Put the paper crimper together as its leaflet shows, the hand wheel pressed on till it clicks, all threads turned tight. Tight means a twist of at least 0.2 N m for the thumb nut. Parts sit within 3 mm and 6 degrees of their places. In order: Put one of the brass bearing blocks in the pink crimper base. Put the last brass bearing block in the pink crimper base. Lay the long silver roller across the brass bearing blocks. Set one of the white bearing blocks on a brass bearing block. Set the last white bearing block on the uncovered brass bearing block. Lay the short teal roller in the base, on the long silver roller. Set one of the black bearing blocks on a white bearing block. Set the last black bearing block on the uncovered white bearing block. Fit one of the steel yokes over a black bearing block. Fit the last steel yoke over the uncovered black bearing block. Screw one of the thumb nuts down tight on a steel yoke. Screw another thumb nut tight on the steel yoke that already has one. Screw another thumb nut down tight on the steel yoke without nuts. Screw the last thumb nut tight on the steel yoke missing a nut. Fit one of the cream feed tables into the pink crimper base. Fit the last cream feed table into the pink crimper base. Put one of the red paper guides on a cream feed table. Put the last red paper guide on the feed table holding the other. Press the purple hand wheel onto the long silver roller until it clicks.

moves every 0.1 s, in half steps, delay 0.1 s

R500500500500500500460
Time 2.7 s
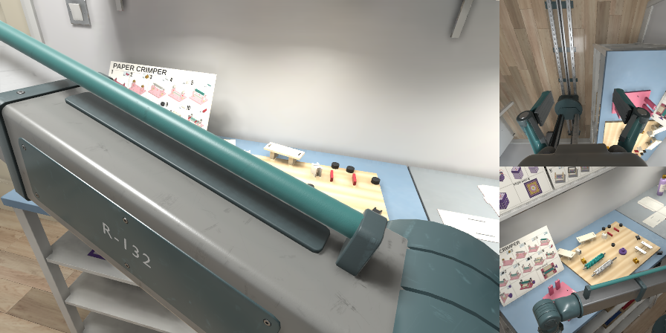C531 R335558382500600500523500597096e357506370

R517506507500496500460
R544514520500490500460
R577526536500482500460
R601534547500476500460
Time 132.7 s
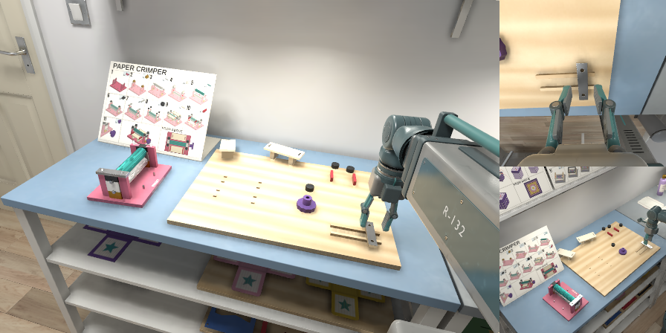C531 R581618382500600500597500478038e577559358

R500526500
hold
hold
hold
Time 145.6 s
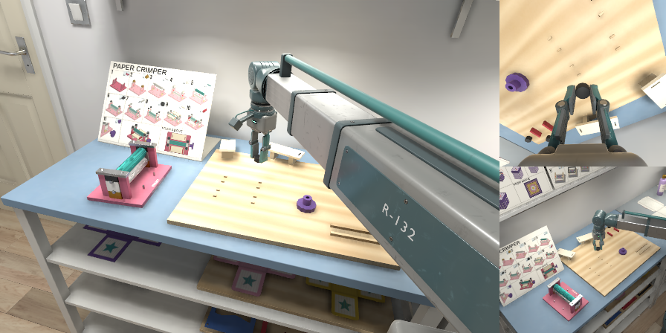C531 R507604439500600500426500567024e512546416

R366482525500454500500
R366482525499454502500
R365482526499452502500
R365482526501452503500
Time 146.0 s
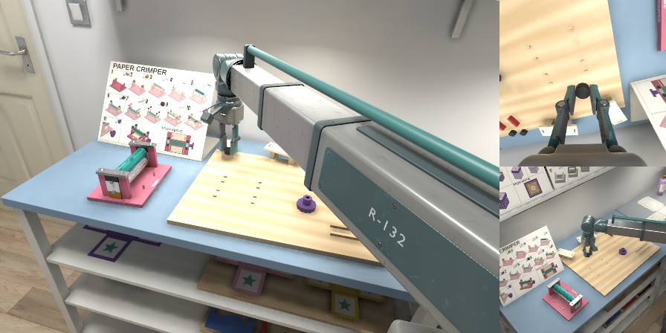C531 R485601444501600499411501545024e492544422

R365482523502452501500
R365482523502452501500
R365482523500452500500
R366482525499452502500
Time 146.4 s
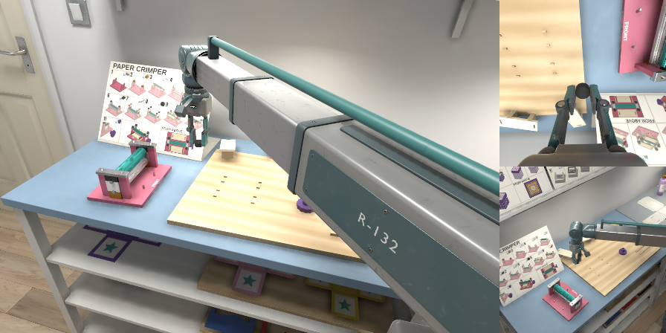C531 R463598448500600500402500518024e472541427

R366484525499452502500
R368490523499454502500
R375500523500456500500
R402522517500466500500
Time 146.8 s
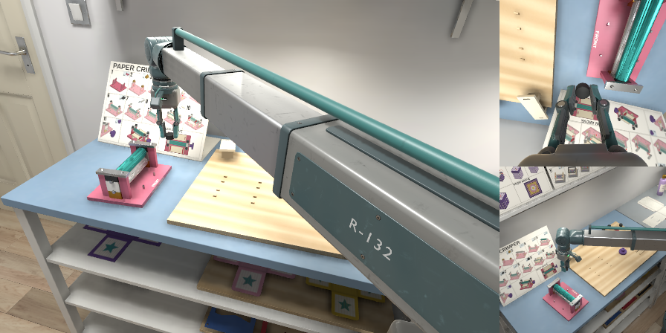C531 R443595452500600499400500494024e456539431

R437540511502478501500
R470536506
R489520502
R497506501
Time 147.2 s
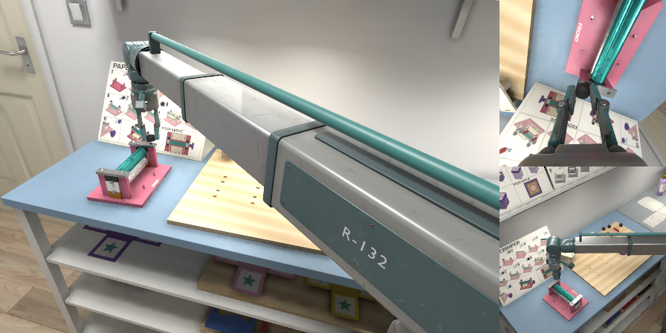C531 R430600454500600500402500478024e444544434

hold
hold
hold
R499502502497498498500
R501504503494498498500
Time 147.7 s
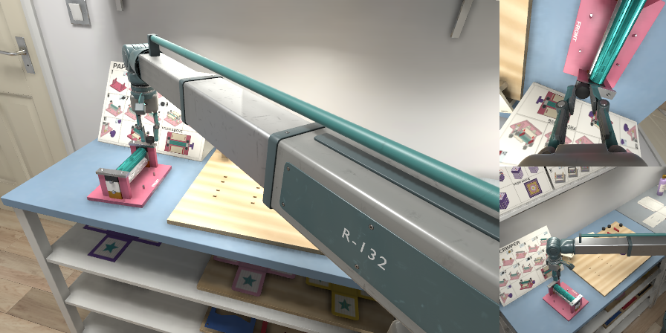C531 R430601454500600500402500478024e444544434

R501506503
R502508501
R500508500
hold
